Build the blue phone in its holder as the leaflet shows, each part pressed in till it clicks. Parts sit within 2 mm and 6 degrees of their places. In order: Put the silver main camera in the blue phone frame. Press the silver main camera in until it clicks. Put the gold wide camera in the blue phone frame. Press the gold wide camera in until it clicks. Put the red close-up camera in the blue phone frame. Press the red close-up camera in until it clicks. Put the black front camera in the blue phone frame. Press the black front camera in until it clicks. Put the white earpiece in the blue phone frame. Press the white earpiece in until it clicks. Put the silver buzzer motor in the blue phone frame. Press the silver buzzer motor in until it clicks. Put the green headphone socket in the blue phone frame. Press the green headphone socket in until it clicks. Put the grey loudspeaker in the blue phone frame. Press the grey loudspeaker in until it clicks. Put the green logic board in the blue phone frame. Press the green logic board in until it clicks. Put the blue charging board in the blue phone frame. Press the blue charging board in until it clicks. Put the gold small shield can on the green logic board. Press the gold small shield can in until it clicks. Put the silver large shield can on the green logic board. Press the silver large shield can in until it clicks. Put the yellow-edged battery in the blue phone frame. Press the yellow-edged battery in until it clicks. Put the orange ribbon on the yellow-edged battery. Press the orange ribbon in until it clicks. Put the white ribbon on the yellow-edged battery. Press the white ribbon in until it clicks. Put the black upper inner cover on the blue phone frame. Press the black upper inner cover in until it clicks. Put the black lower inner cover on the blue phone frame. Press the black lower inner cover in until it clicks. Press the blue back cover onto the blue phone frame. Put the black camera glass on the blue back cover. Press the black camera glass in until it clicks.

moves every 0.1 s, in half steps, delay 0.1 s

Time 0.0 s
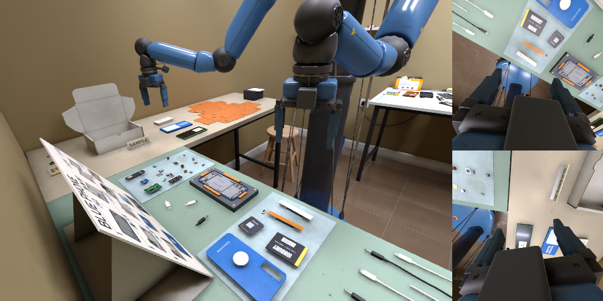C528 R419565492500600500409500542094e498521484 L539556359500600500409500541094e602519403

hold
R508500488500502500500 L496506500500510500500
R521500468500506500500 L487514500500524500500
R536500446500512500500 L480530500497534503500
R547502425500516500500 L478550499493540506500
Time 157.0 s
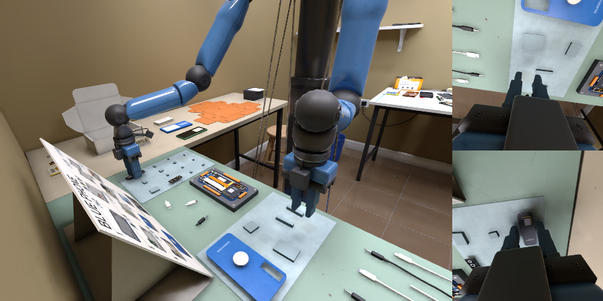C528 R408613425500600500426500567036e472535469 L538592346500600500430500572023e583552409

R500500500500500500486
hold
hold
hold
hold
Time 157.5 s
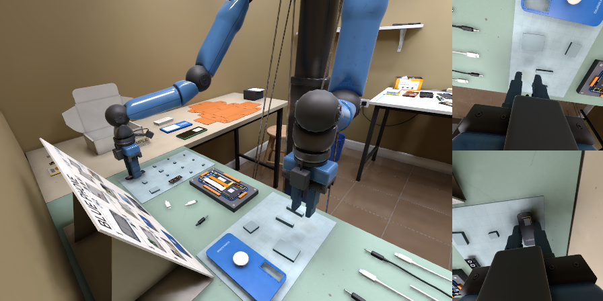C528 R408613425500600500426500567025e472535469 L538592346500600500430500572023e583552409

R500498500500500500494
hold
R500490500
R500482500
R502476502
R502474502
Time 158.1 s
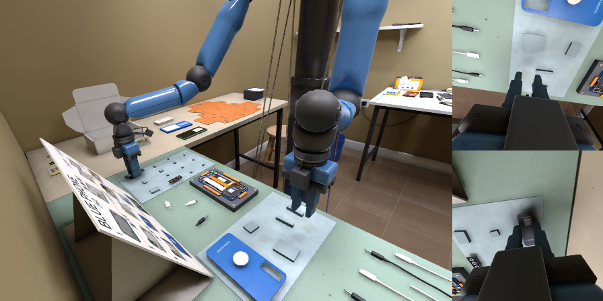C528 R408610425500600500426500567025e473536470 L538592346500600500430500572023e583552409

R500484500
hold
hold
hold
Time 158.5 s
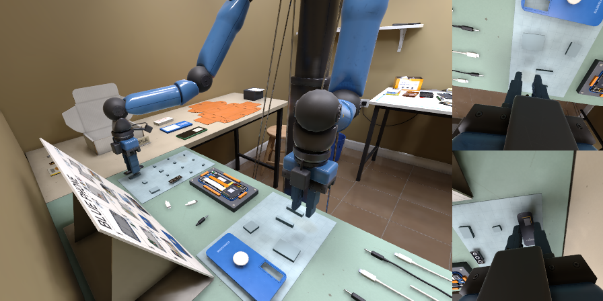C528 R408607425500600500426500567025e473536470 L538592346500600500430500572023e583552409

R526496496
R555492489500502500500
R583490485
R603488483500504500500
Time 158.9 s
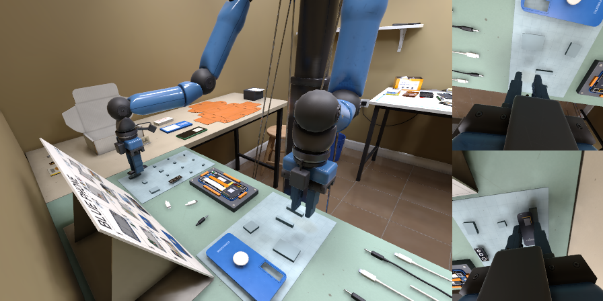C528 R414607424500600500426500568025e478540471 L538592346500600500430500572023e583552409

R614490479
R616492479500504498500
R616496479
R616498479500502498500
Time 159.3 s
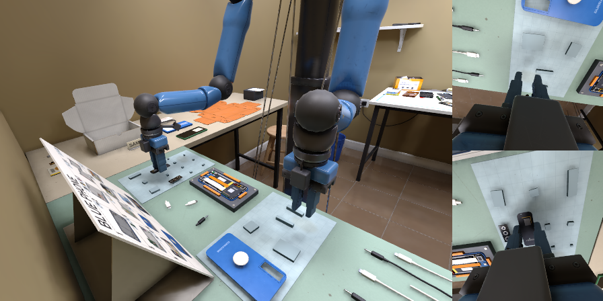C528 R441604419499600500429500570025e498549478 L538592346500600500430500572023e583552409

R616502479500502498500
R614504479500504500500
R607506481
R593508482500502498500
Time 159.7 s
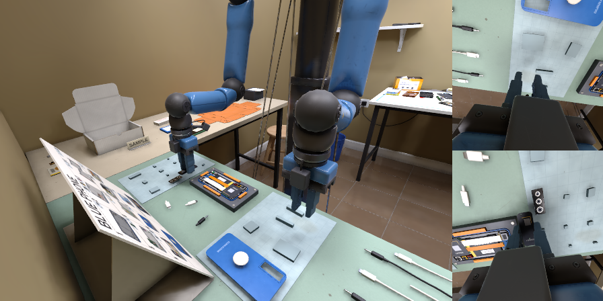C528 R464604415499600500430499571025e506551483 L538592346500600500430500572023e583552409

R563514488
R532516494
R512512497
hold
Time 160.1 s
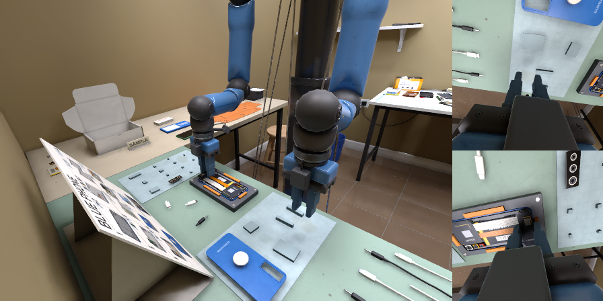C528 R479607412500600500431500572025e511552485 L538592346500600500430500572023e583552409

hold
hold
R500502498
R500506498
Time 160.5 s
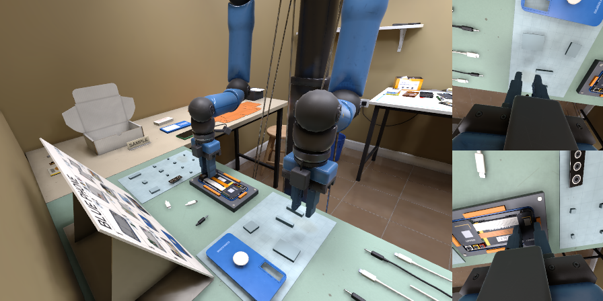C528 R479608412500600500431500572025e511552485 L538592346500600500430500572023e583552409

hold
R500500500500500500510
R500500500500500500506
hold
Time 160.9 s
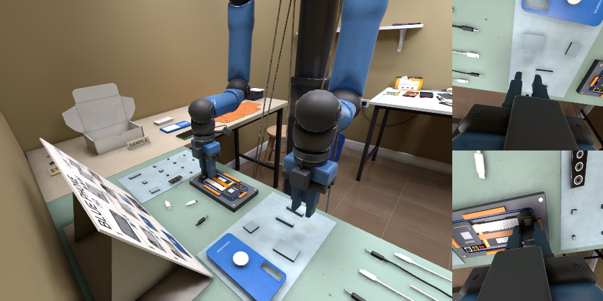C528 R479608412500600500431500572025e511552485 L538592346500600500430500572023e583552409

hold
hold
hold
R500498500
R500494500
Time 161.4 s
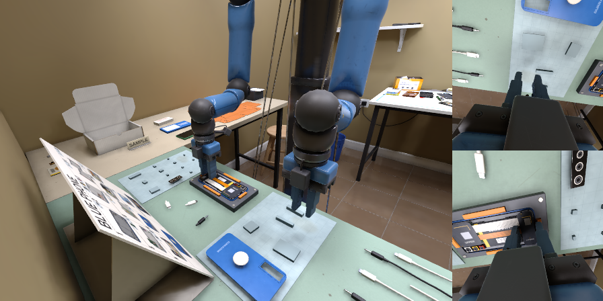C528 R479608412500600500431500572031e511552485 L538592346500600500430500572023e583552409

R500492500
R500494500
hold
hold
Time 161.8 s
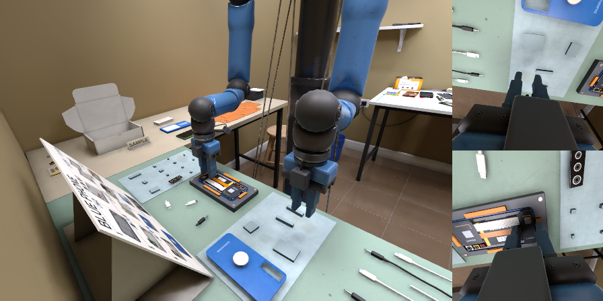C528 R479607412500600500431500572031e511552485 L538592346500600500430500572023e583552409

R500500500500500500469
hold
hold
hold
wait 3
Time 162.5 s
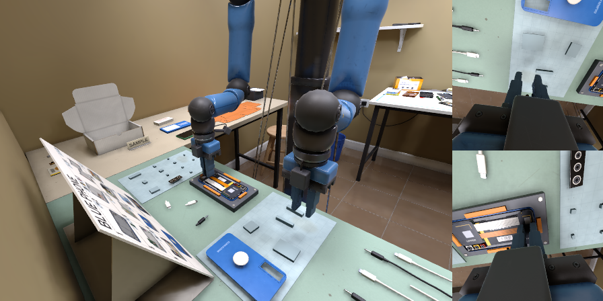C528 R479607412500600500431500572004e511552485 L538592346500600500430500572023e583552409

hold
R500504500
R500514500
R500520500
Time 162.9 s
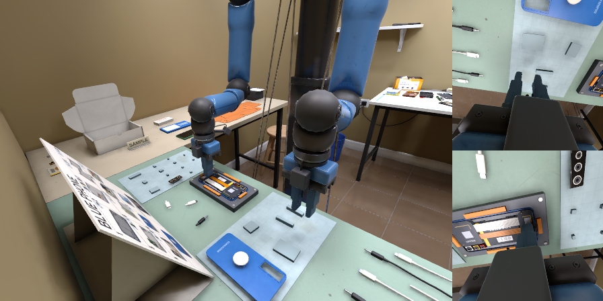C528 R479608412500600500431500572000e511552485 L538592346500600500430500572023e583552409

R500530502
R500534502
R500534502
R500526502
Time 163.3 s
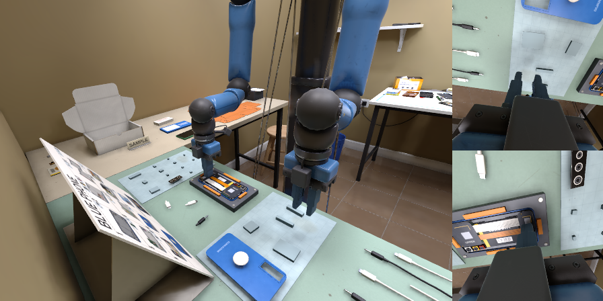C528 R479608412500600500431500572000e510552484 L539592347500600500430500572023e583552409

R500510502
R500504500
R500502500
hold
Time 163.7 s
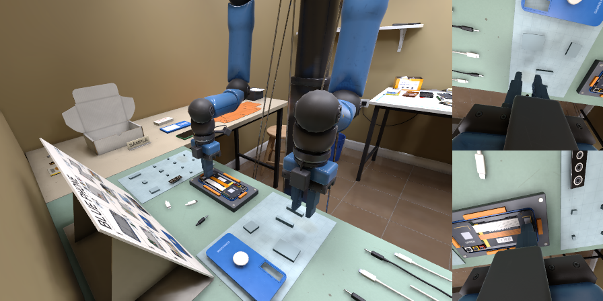C528 R479608412500600500430500572000e511552485 L538592346500600500430500572023e583552409

hold
hold
R500492500 L481504491500500500521
R498484504 L459508481
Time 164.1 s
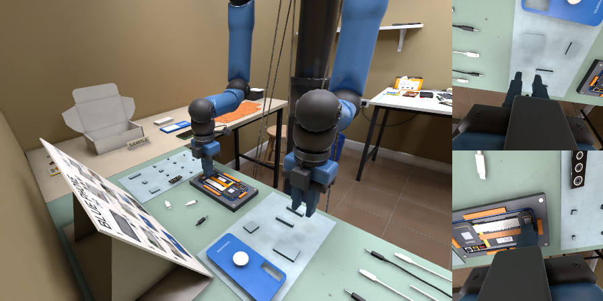C528 R479608412500600500430500572000e511552485 L538592346500600500430500571023e583552409

R483480515 L438514474
R468480530 L422520467
R449476545 L414522464
R434474558 L412526462
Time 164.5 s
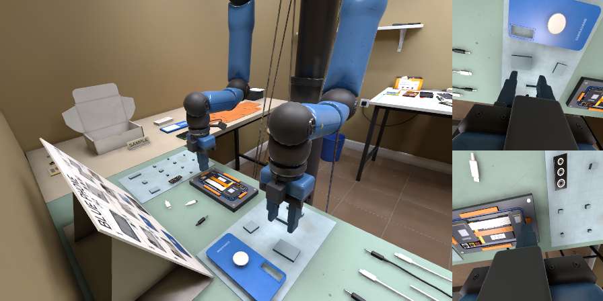C528 R473603416500600500430500572000e510552486 L523596339500600500430500572044e575549401

R426472567 L416530465
R423472569 L424530467
R423474569 L442524474
R424478567 L461516483
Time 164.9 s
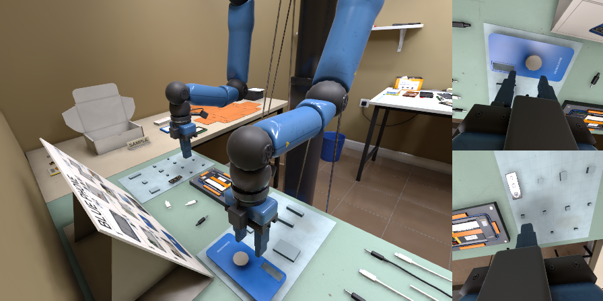C528 R457597431501600500431501572000e509552490 L505603331501600501430500572044e561541390

R426480565500498502500 L483510491
R430482564 L496502498
R445486551
R462492534502500500500
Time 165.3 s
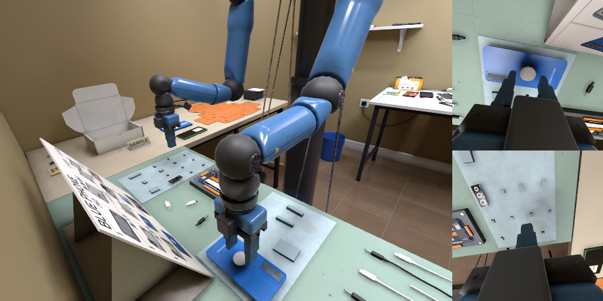C528 R441593445500600499430501571000e505552491 L501604330500600500430500572044e557538386

R479496517 L500500500
hold
R500500500
hold
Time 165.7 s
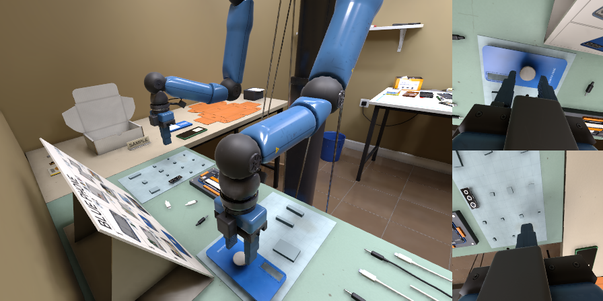C528 R437592448500600500430500571000e503552490 L501604330500600500430500572044e557538387

L500502500
L500518500
L500534500
L498532500
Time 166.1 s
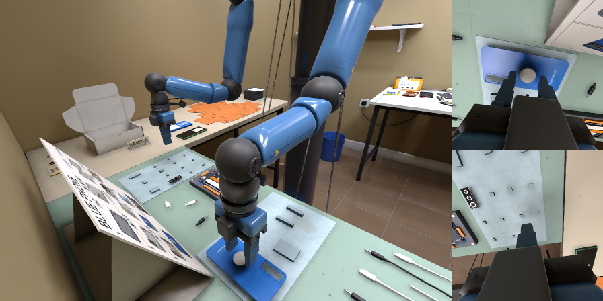C528 R437592449500600500430500571000e503552491 L501607330500600500430500572044e557538386

L498522500
L500510500
hold
L502502500500500500484
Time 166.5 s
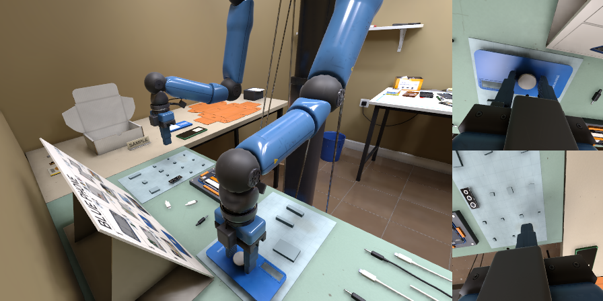C528 R437592448500600500430500571000e503552491 L501611330500600500430500572044e556537385

hold
hold
hold
hold
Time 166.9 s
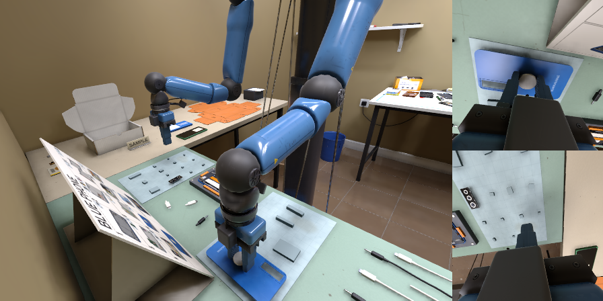C528 R437593449500600500430500571000e503552491 L501611330500600500430500572033e556537385

hold
L500496502500500500493
L500486502
L500476500500500500504
L500472500
L502478500
